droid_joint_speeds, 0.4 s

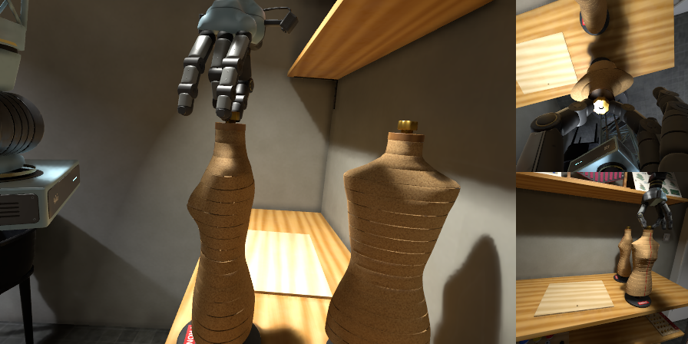R joints 19 2 -14 113 1 65 98, 480 -262 470, -1 0 -100, -65 -76 0, 21, tips 0 -25 175, 30 95 176, 0 19 177, -30 94 176. Torso joints 529. Camera 329 -735 449, 40 90 -17, 92 -40 7

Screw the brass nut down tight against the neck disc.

[-0.03, -0.01, -0.03, 0.01, 0.00, -0.01, 1.21, 0.96, 0.000, 0.000, 0.000, 0.000, 0.000, 0.000, 0.000, 0.000, 0.000, 0.000, 0.000, 0.000, 0.000]
